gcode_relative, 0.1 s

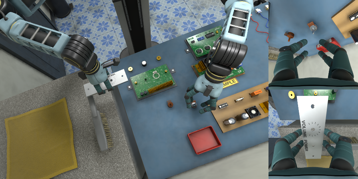R 473 -190 122, 0 0 -100, 99 15 0, 50, tips 18 -34 131, 19 33 131, -19 33 131, -19 -34 131. L 632 137 77, 39 -32 -86, 62 78 0, 29, tips 19 23 131, 19 -23 131, -19 -23 131, -19 23 131. Base. Camera 731 -40 660, -35 -7 -93, 19 97 -14

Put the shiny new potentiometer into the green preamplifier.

T1 G91 G1 X0.0 Y0.0 Z0.0 A0.0 B0.0 C0.0 S35.4
T2 G91 G1 X-1.1 Y-0.1 Z-7.1 A0.0 B0.5 C-0.5 S20.5
